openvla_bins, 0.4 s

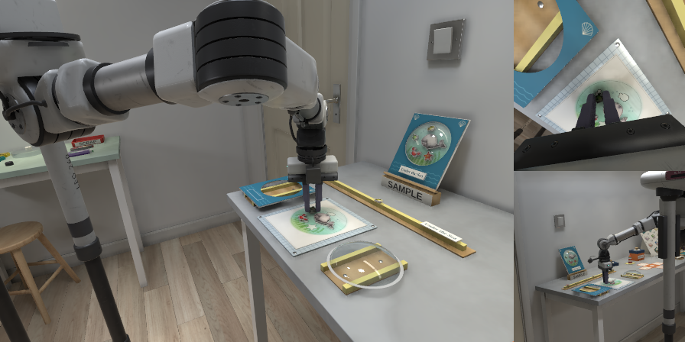R 135 85 719, 8 94 34, 99 -4 -11, 15. Base. Camera 357, -8 -94 -34

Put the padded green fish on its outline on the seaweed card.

128 130 129 128 128 128 69 128 128 128
